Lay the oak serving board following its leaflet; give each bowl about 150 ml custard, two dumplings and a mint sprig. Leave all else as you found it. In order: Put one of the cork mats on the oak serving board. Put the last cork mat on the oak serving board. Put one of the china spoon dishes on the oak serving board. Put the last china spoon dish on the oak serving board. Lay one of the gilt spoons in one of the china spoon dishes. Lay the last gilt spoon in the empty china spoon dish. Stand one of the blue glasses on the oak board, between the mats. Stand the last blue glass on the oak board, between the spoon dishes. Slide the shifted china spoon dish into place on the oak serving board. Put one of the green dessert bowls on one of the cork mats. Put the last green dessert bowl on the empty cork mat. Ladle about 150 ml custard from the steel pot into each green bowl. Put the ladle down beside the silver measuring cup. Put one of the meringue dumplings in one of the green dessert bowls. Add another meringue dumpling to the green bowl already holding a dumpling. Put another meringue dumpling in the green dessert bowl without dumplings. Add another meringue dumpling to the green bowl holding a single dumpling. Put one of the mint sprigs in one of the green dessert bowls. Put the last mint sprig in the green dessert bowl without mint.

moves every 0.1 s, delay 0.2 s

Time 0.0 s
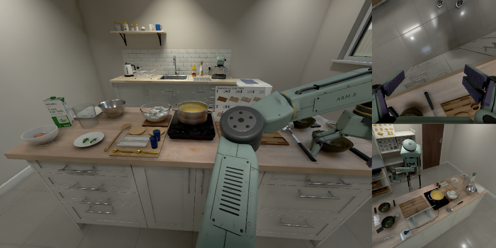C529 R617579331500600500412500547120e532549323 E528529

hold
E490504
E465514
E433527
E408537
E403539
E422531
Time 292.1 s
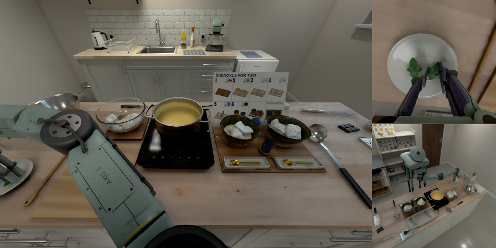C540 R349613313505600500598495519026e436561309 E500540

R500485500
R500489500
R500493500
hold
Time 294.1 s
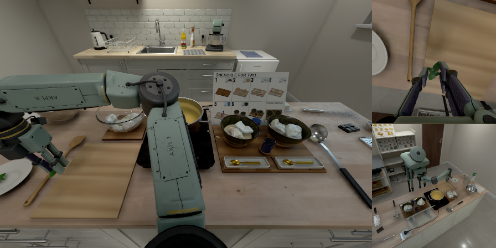C540 R401599313503600500598497519026e491547330 E500540

R556494503e555503499
R556494503500500500500e555506496
R555494504
R555493505
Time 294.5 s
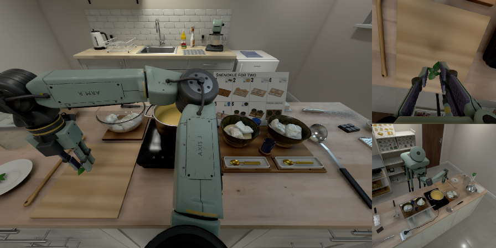C540 R424596314502600500598498519026e514547329 E500540

R555493507
R554494508
R555494510e551517482
R554493510499500500500e549517478
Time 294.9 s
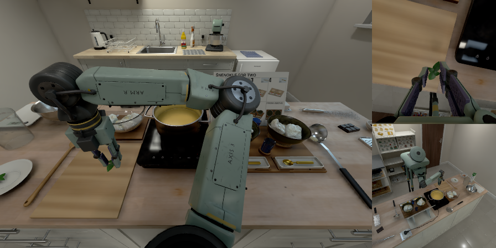C540 R447594316502600501598498519026e537551323 E500540

R555493512e551507467
R554493513e548501462
R553493515e543496457
R554493516e539492452
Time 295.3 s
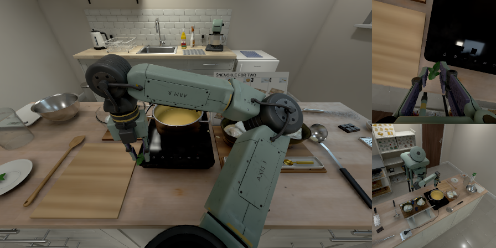C540 R469591320501600500598499519026e557555311 E500540

R553493516500500500500e533495454
R552493517e527497457
R552493518e523499460
R552493518e517495461
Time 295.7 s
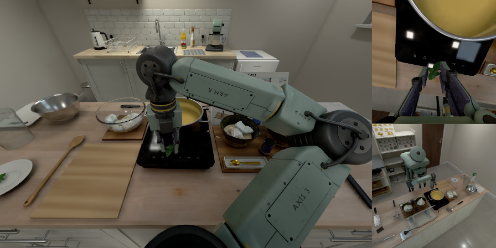C540 R491589327501600500598500519026e572554292 E500540

R552493518e514494464
R552494518e511497470
R552493519e508494472
R552494519500500500500e506496477
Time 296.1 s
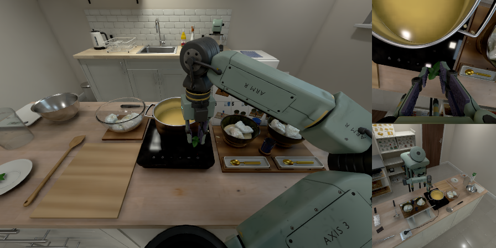C540 R513586334500600500598500519026e578553277 E500540

R551493519
R551494519e503499487
R547494518e499491487
R543494516e498491492
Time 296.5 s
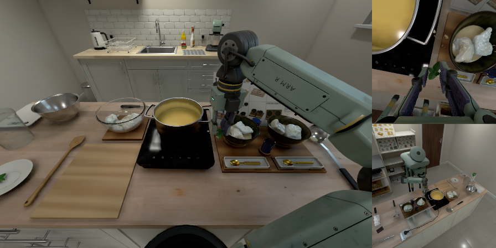C540 R534583342499600499598501519026e580552270 E500540

R535495513
R529496511
R519498508
R511499505
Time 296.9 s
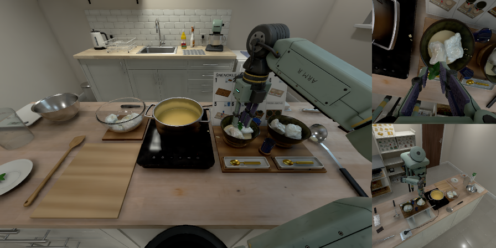C540 R551581347500600499598501519026e580550268 E500540

R505499503
R503499502
R503499501
R502500501
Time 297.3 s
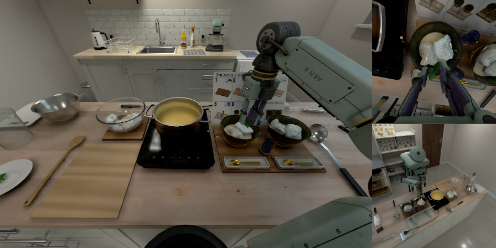C540 R555580349500600500598500519026e580551269 E500540

hold
hold
R500500500
hold
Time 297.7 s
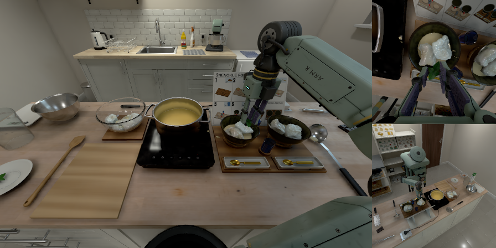C540 R556580350500600500598500519026e580551269 E500540

hold
R502505506
R504511513
R506517519
